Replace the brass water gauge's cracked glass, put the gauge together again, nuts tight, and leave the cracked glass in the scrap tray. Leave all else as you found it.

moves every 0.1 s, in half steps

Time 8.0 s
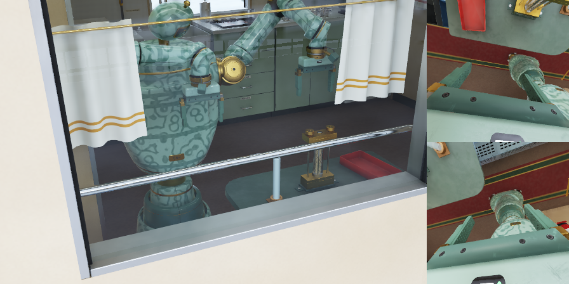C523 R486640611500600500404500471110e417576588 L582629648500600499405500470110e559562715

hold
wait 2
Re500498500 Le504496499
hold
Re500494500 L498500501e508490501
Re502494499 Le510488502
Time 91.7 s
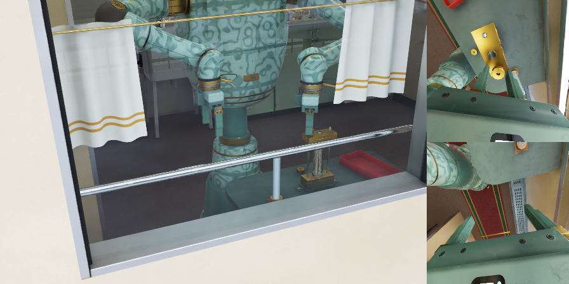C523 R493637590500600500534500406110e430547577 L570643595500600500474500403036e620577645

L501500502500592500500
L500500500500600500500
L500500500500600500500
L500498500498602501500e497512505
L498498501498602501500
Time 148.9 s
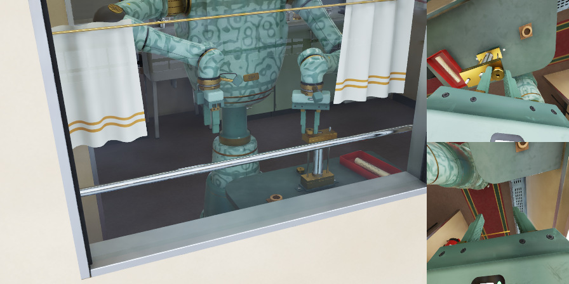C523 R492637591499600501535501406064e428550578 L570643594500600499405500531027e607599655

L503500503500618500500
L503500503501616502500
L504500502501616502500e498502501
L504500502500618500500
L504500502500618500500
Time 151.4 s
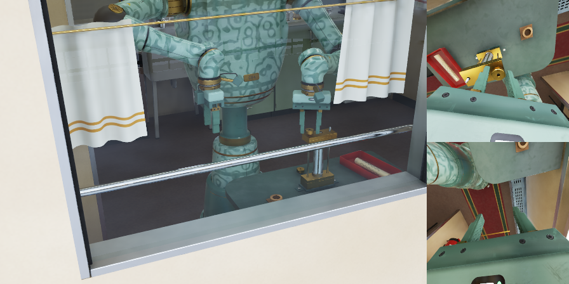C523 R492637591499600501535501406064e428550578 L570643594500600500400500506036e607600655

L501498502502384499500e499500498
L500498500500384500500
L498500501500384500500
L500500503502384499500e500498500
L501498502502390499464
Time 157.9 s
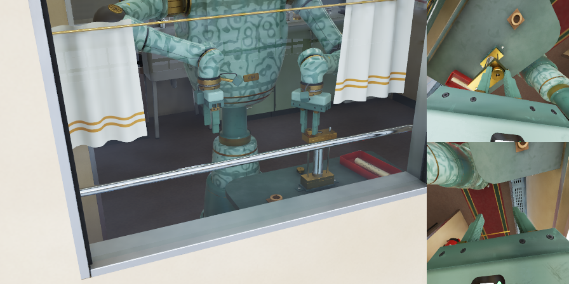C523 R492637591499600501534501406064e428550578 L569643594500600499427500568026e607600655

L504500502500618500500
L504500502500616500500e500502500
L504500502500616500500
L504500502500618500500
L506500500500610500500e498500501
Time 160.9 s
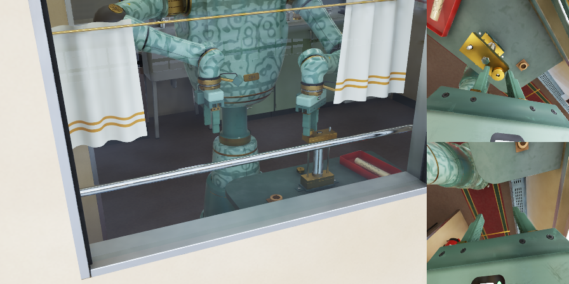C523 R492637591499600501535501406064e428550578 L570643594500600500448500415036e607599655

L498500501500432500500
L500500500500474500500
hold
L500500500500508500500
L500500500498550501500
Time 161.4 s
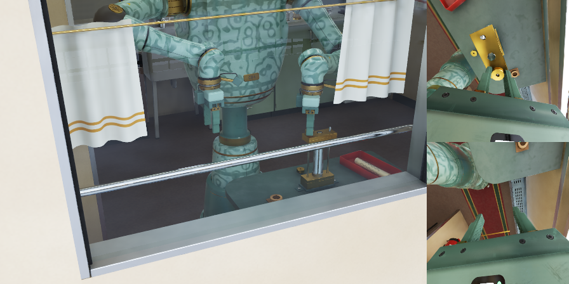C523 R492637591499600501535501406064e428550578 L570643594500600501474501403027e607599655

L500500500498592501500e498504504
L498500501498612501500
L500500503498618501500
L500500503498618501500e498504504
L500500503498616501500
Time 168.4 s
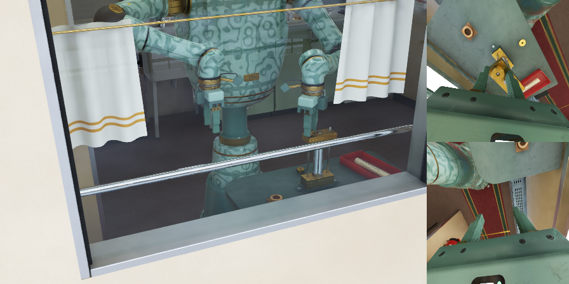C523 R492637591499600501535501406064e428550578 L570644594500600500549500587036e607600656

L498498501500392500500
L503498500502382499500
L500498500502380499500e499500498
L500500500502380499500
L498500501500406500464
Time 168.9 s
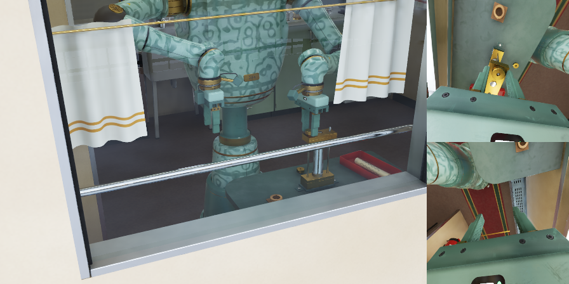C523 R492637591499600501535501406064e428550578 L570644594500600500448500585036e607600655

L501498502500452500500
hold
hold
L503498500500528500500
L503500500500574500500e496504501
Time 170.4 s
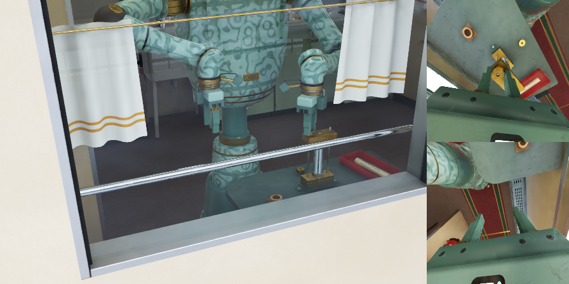C523 R492637591499600501535501406064e428550578 L570644595500600500554500584032e607599655

hold
hold
L498496501
L498490501
L498484501500498500500
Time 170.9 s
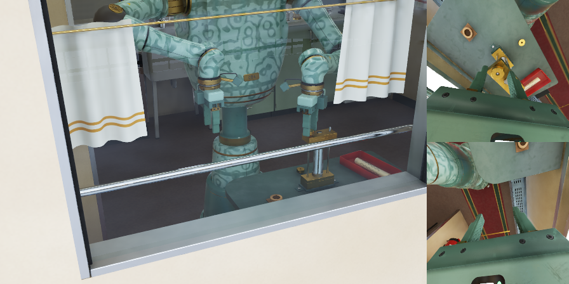C523 R492637591499600501535501406064e428550578 L570643595500600500555500584044e608599655

L498476504500488500500
L498472510500474500500e509494498
L494476518500452500500
L491484526500430500500
L489492533500414500500
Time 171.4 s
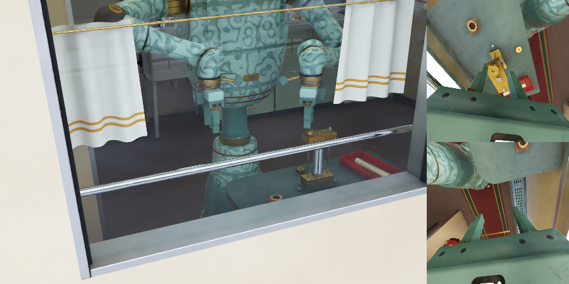C523 R492637591499600501535501406064e428550578 L569637598500600500523500597044e611597655

L487500537502404499500e517496511
L485504539502398499500e513498512
L487506537500398500500e512500514
L490518535500402500500e511506519
L494536536501404502500e506516529
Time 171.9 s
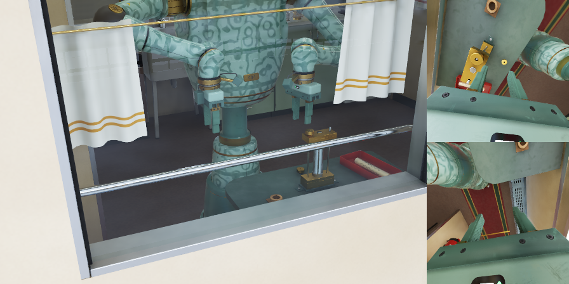C523 R492637591499600501535501406064e428550578 L565639608500600499438501578044e615597659

L501562536501408502500e499530543
L508582535502410499500e491538555
L511594535502412499500e486542561
L513598534500416500500e482540562
L511600532500422500500
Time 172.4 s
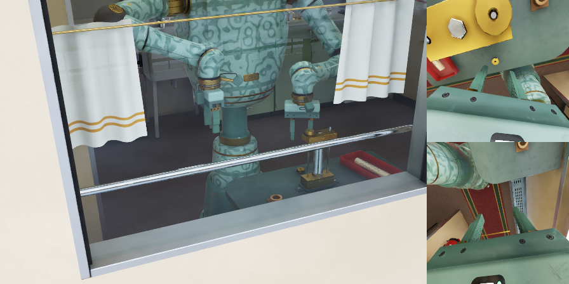C523 R492637591499600501535501406064e428550578 L567661617500600500400500506044e612606673

L512594529500432500500
L508580522499450498500
L504564515499468498500
L500544506500484500500
L500526500
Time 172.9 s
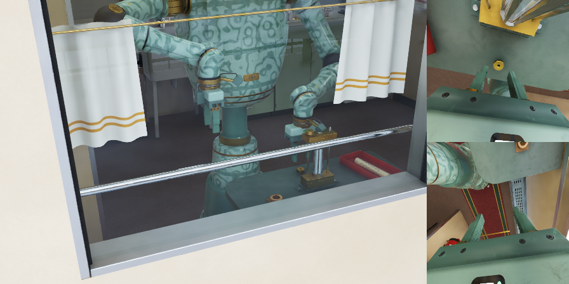C523 R492637591499600501535501406064e428550578 L569681622500600500406501466044e607612681

L500510500
hold
hold
hold
L501504502
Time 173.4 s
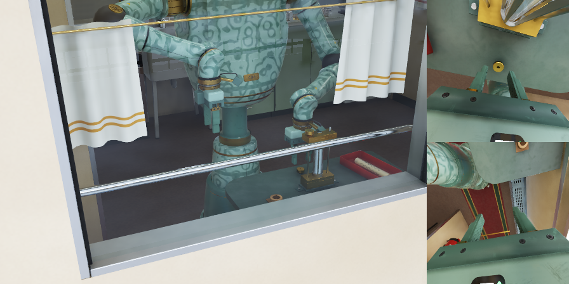C523 R492637591499600501535501406064e428550578 L569682621500600500406500466044e607612681

L501508502
L498516501
L498524501498500501500
L498528501
L498524501
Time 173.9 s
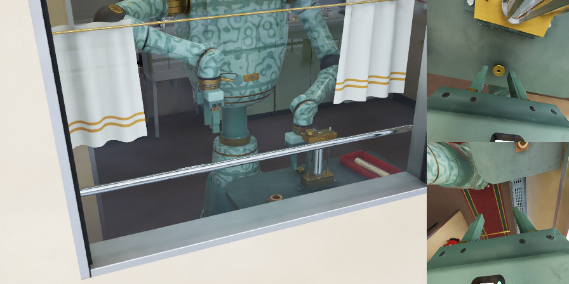C523 R492637591499600501535501406064e428550578 L569687622500600500406500466044e605613681

L498518501
L500512500
hold
hold
L500500500500500500460
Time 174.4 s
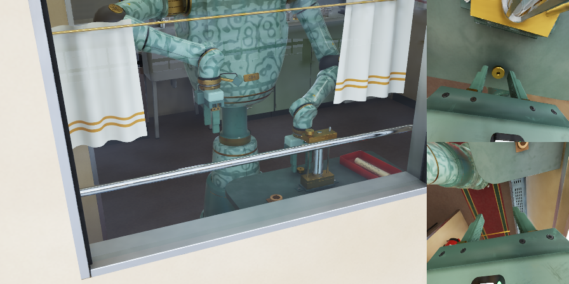C523 R492637591499600501535501406064e428550578 L569690622500600500406500466044e604614681

L501500502500500500460
L500500500500500500471
hold
hold
hold
L500490500
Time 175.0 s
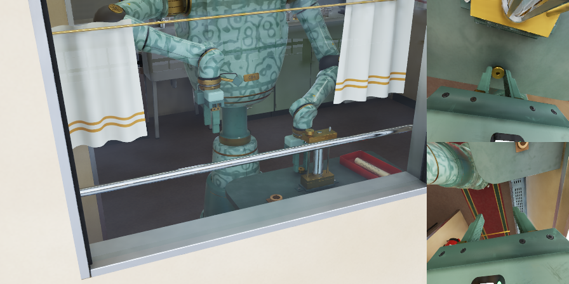C523 R492637591499600501535501406064e428550578 L569690622500600500406500466027e604614681

L503480500
L506458498500494500500
L509436495500488500500
L513416494500480500500
L521404490500474500500
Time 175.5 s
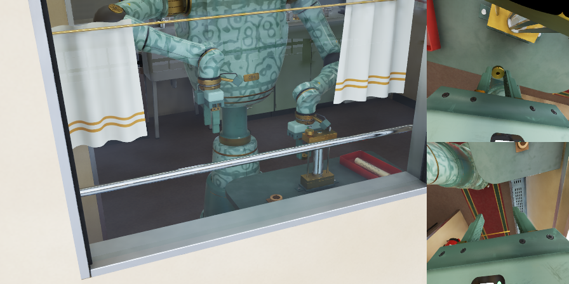C523 R492637591499600501535501406064e428550578 L571677621500600499409499458027e608612682

L522398489502470499500
L524394488502468499500e533474480
L524396482500466500500
L528402474500464500500
L533410462503460500500
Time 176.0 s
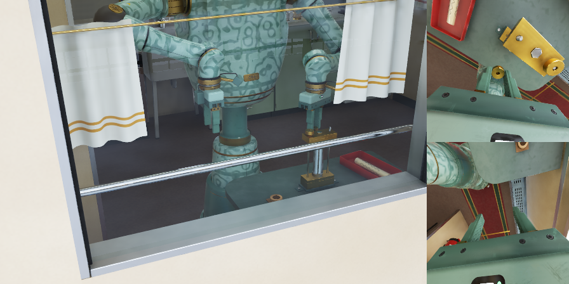C523 R492637591499600501535501406064e428550578 L578647616500600499428499430027e617604677

L537422451503456500500
L538434442502456499500
L536446441500458500500
L527462454500468500500
L517476470499480498500
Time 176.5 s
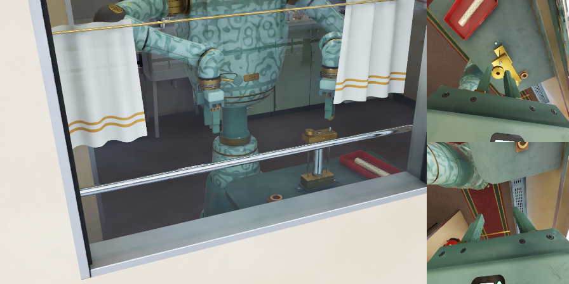C523 R492637591499600501535501406064e428550578 L587633602500600500457500410027e622593664

L507490486499492498500
hold
hold
hold
L500504503500494500500
L498510501500486500500e494512505
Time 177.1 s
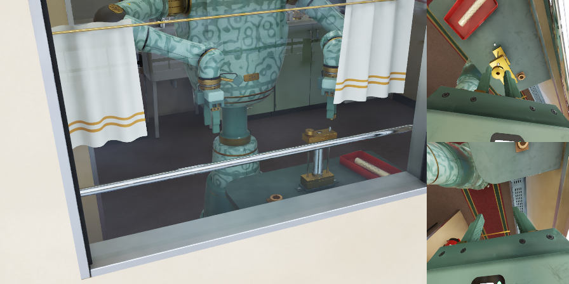C523 R492637591499600501535501406064e428550578 L587633601501600500460500408027e622592663

L498520501500478500500
L498526501500474500500
L498528501500478500500
L497528503500484500500
L498524501
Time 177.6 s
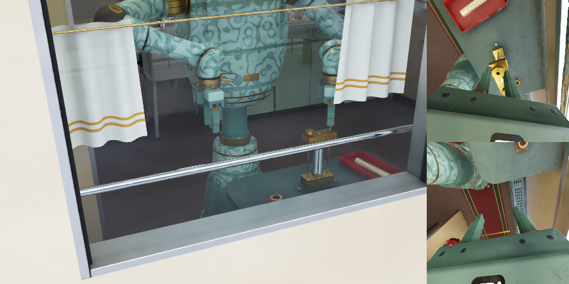C523 R492637591499600501535501406064e428550578 L587639601500600500479500402027e620596664

L500518500
L500512500
L500508503
hold
L500506503501500502500
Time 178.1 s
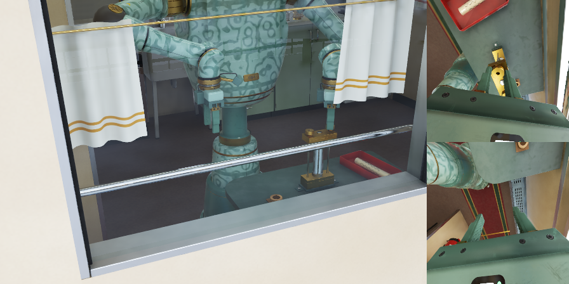C523 R492637591499600501535501406064e428550578 L587642601500600500480500402027e619597665

hold
hold
L500506503500548500500e493508504
L500508503500598500500
L500508503500618500500
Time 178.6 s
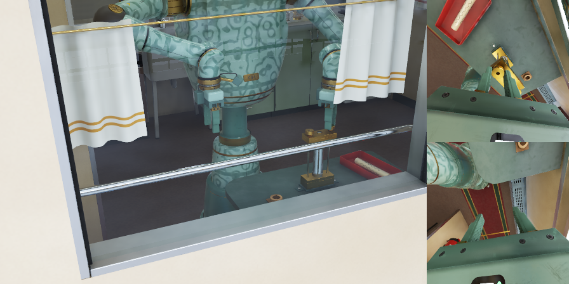C523 R492637591499600501535501406064e428550578 L587642601500600500439500421027e618598665

L500508503501620502500e493508504
L500508503501622502500e491510505
L498508501501622502500e493510504
L498508501500622503500e493508504
L498508501500620503500e494508505
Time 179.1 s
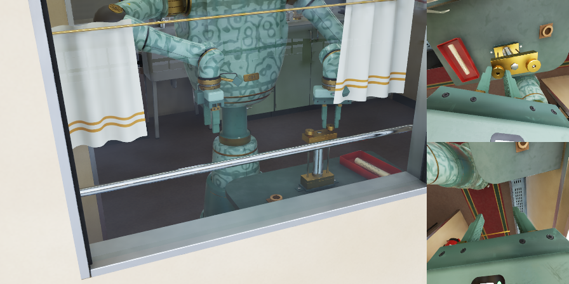C523 R492637591499600501535501406064e428550578 L587642601500600500402500519027e617599665

L498508501501620502500e494506505
L498508501500622500500e494506502
L498508501501622502500e495508504
L498508501501620502500e494508502
L497508503500620503500e494508505
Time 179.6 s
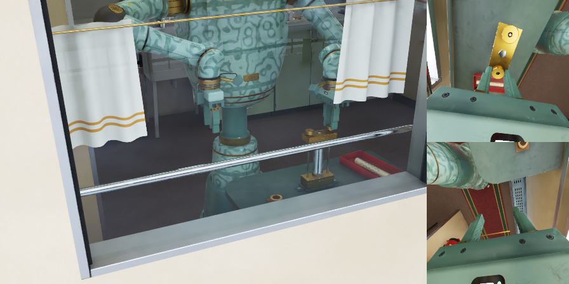C523 R492637591499600501535501406064e428550578 L587642601501600500472500596027e616600666

L497508503500620503500e494508505
L497508503501622502500e493508504
L497506503500612500500e493506504
L497498503500572500500
L498490504
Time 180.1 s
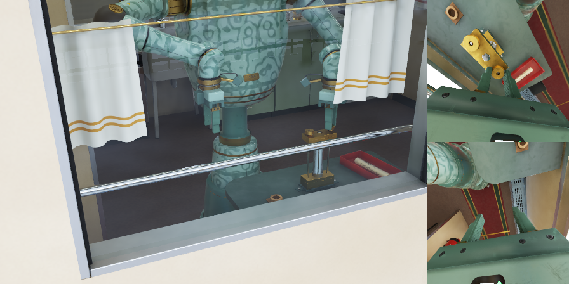C523 R492637591499600501534501406064e428550578 L587642601501600500553500585027e616600666

hold
R498498504499500498500
R498498504 L498488504500502500500
hold
L497490503501502502510
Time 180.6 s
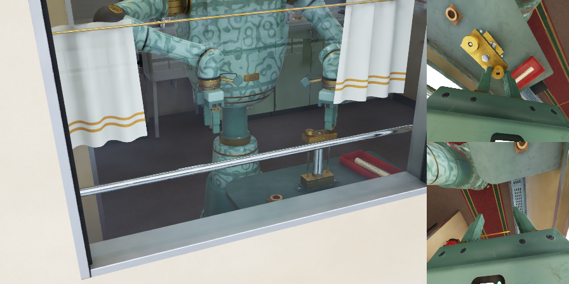C523 R493637590500600500535500406064e428550578 L587642601500600500555500583028e616600666

L498490504501500502509
L500492503500500500500
hold
L499500498500492500500
L500500500500452500500
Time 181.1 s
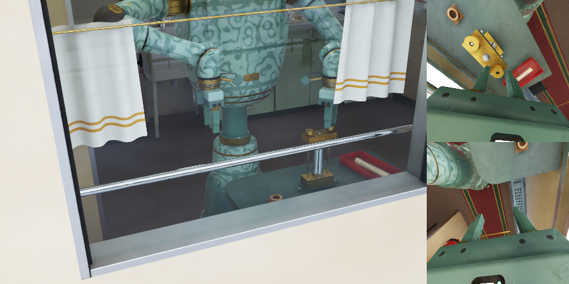C523 R493637591500600500535500406064e428550578 L587641601500600500550500587036e616600666

L500500503502408499500
L500502503502386499500e503498497
L500502500500382500500
L500502500500380500500
L500500500502380499500e504496499
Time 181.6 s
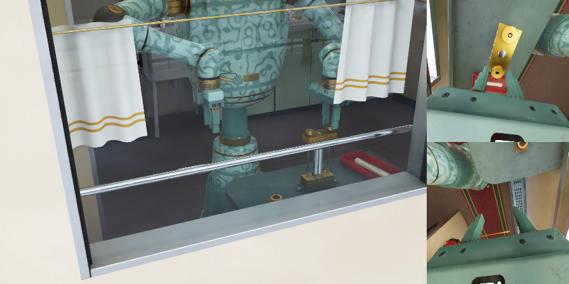C523 R492637591500600500535500406064e428550578 L587641601500600500450500586036e618598665

L500500500502380499500
L498500501500380500500
L500500500500382500500e504496502
L500500500500382500500
L498502501502382499500
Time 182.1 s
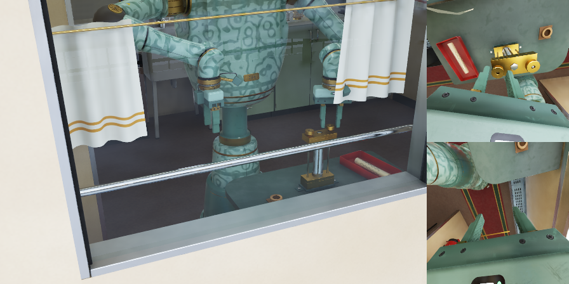C523 R492637591500600500535500406064e428550578 L587641601500600500400500494036e619597665

L498502501502382499500e503498500
L500500500500382500500
L500500500500380500500
L501500502500380500500e503498500
L501502502500390500464
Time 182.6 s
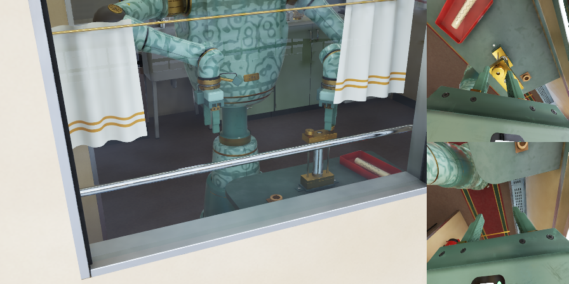C523 R492637591500600500535500406064e428550578 L587642601500600500460500408036e620596665

L498500501500432500500
L500498503502474499500
hold
L500498503500510500500
L500500503500550500500
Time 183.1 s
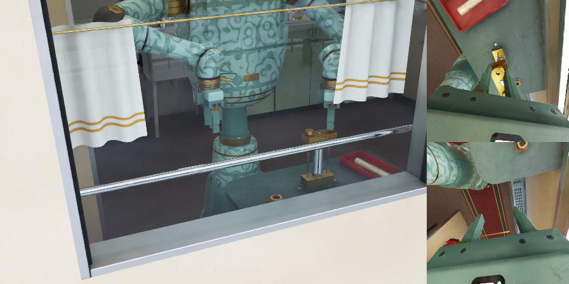C523 R492637591500600500535500406064e428550578 L587642601500600500474500404026e620596665

L500500503500594500500e494506502
L500500503500616500500
L500500503500620500500
L498500501498620501500e494506502
L498500501500620503500
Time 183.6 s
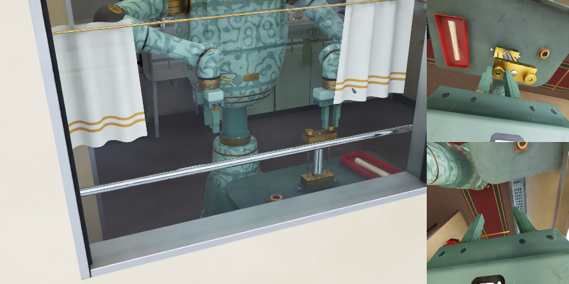C523 R493637591500600500535500406064e428550578 L587642601500600500403500475026e619597665

L498500501501620502500e494508502
L498500501500618500500
L498500501498620501500
L498500501500618503500e494506502
L498500501501620502500
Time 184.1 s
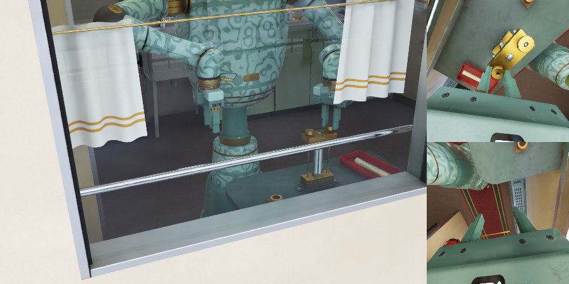C523 R493637591500600500535500406064e428550578 L587642601500600500434500575026e618598665

L498500501501620502500
L497500503500620503500e494506502
L497500503500618503500
L497500503501620502500
L497500503500610500500e493506501
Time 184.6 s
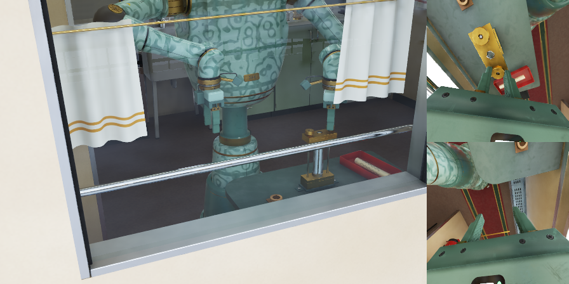C523 R493637591500600500534500406064e428550578 L587642601501600500537500593026e617599665

L497500503501570502500
L497500503501526502500
hold
L498500504500500500500
hold
hold
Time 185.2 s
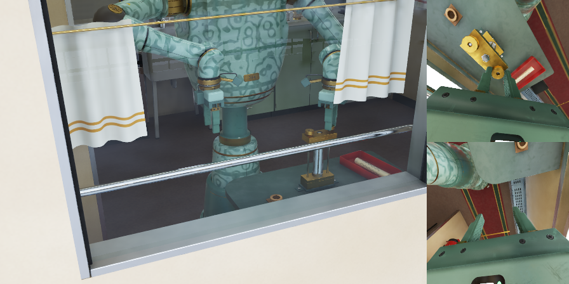C523 R493637591500600500535500406064e428550578 L587642601501600500556500583026e616600666

L498500504501500502510
hold
L498498501500498500500
L500498500
L500500500500492500500
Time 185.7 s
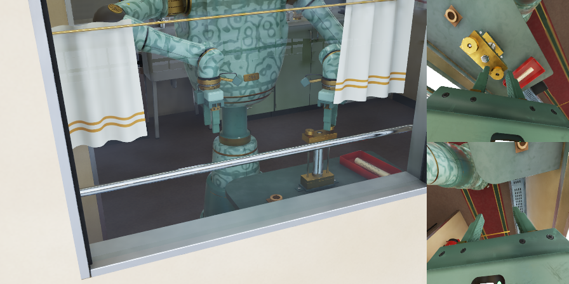C523 R492637591500600500535500406064e428550578 L587642601500600500556500583036e616600666

L500500500500450500500
L500500500500406500500
L501498502502386499500e502498499
L501498502502382499500
L498500501502380499500
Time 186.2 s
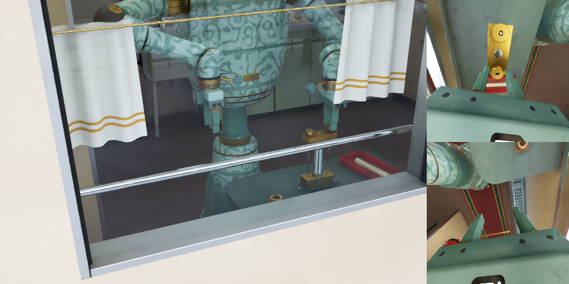C523 R492637591500600500535500406064e428550578 L587642601500600500470500595036e617599666

L500500500502382499500e504496499
L500498500500380500500
L500498500500380500500
L500500500502380499500e502498499
L498500501502382499500
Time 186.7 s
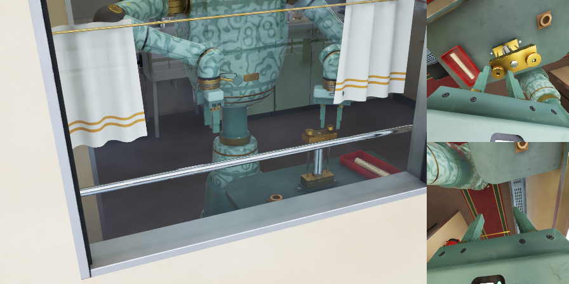C523 R492637591500600500535500406064e428550578 L587642601500600500401500516036e618598665

L498500501500382500500
L500498500500382500500e503496500
L500498500502382499500
L498500501502380499500
L500500500500380500500e503498500
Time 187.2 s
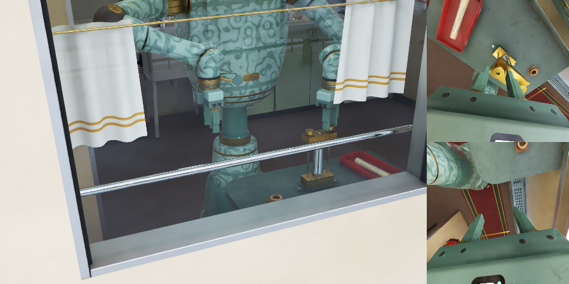C523 R492637591500600500535500406064e428550578 L587642601500600500442500419036e620596665

L500498500499390498464
L501498502500432500500
L501498502500474500500
hold
L501500502500508500500
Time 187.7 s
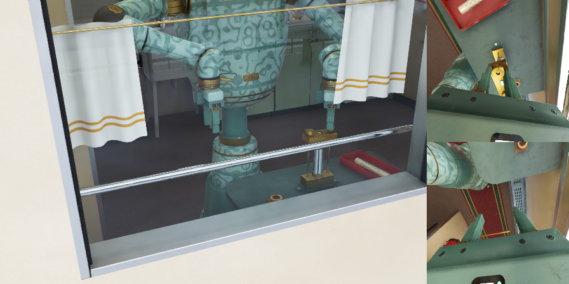C523 R492637591500600500535500406064e428550578 L587642601500600500479500402027e620596665

L501500502500550500500
L501500502500594500500e496506501
L501500502500616500500
L501500502498618501500
L500500500498618501500e494506502
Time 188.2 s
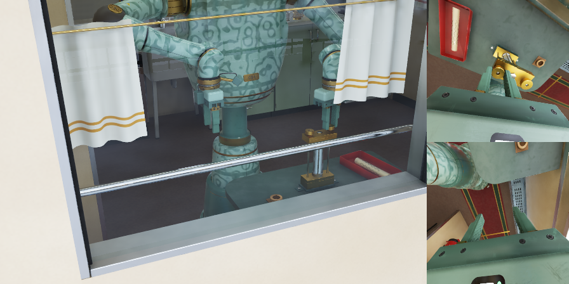C523 R492637591500600500535500406064e428550578 L587642601500600500411500455027e619597665

L500500500498618501500
L500500500498620501500
L500500500500620503500e494506502
L498500501500618503500
L497500500500620503500
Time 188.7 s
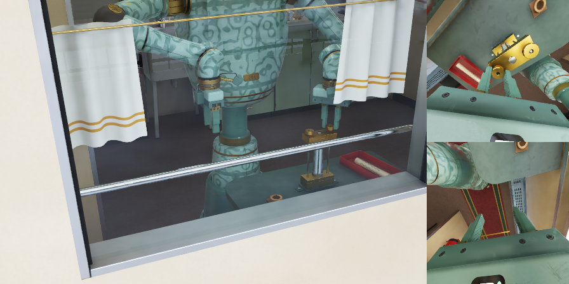C523 R492637591500600500535500406064e428550578 L587642601500600500419500559027e618598666

L497500500501620502500e494506500
L497500500501618502500
L496500501500618503500
L497500503500620503500e494506502
L497500503501620502500
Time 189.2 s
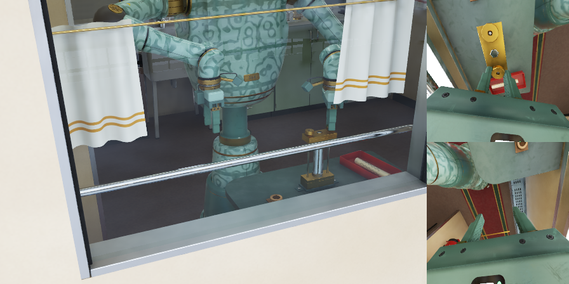C523 R493637591500600500535500406064e428550578 L587642601500600500506500600027e617599666

L497500503500610500500
L495500504501570502500
L495500504501528502500
hold
hold
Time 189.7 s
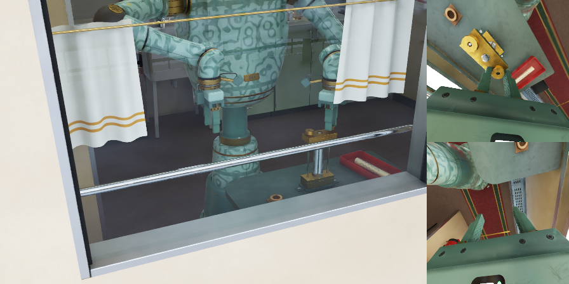C523 R493637591500600500534500406064e428550578 L587642601501600500556500583027e617599666

L495500504501498502510
L497500505501498502509
Le494506502
hold
L500500500500492500500
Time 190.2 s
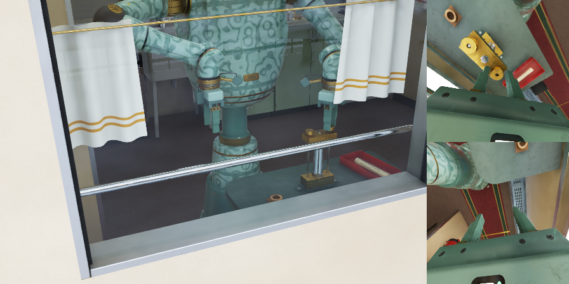C523 R492637591500600500535500406064e428550578 L587642601500600500555500583036e616600666

L502498499499452498500
L500498500499408498500
L500500500500384500500
L498500501503382500500e502498499
L500498500502382499500
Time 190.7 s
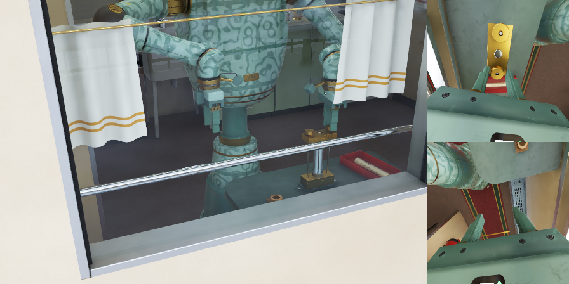C523 R492637591500600500535500406064e428550578 L587642601500600500470500595036e617599666

L500498500502380499500
L500500500500380500500e503498500
L500500500500382500500
L498500501500382500500
L500498500502382499500e504496499
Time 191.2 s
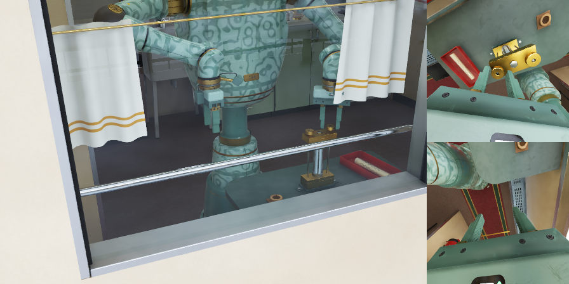C523 R492637591500600500535500406064e428550578 L587642601500600500404500527036e619598665

L498498501502380499500
L498498501500380500500
L501500502500382500500e501498502
L501500502500382500500
L500500500502382499500
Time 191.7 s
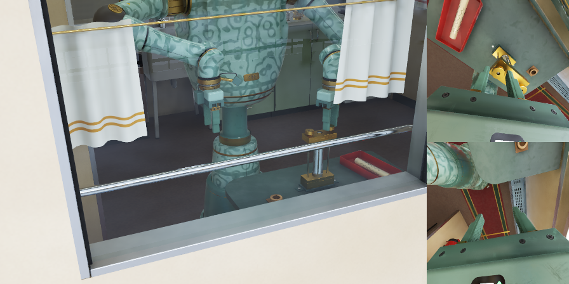C523 R492637591500600500535500406064e428550578 L587642601500600500442500419036e619597665

L500498500502390499464e503498497
L500498500500430500500
hold
hold
L500500503500508500500
